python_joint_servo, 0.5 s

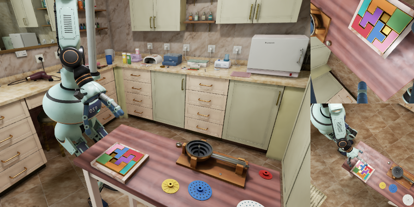R joints 44 16 128 94 25 60, 388 -281 163, 57 -9 -82, -81 14 -58, 142, tips 0 -82 147, 71 41 146, -71 41 147. Torso joints 236. Base. Camera 798 -749 499, -38 82 -42, 91 40 -4
arm.servo_j([0.769, 0.273, 2.235, 1.643, 0.436, 1.053])
arm.gripper.move(0.142)
arm.move_thumb(0.000, -0.082, 0.147)
arm.move_index(0.071, 0.041, 0.146)
arm.move_middle(-0.071, 0.041, 0.147)
torso.move(0.236)
base.move(0.000, 0.000, 0.000)

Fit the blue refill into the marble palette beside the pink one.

finish()
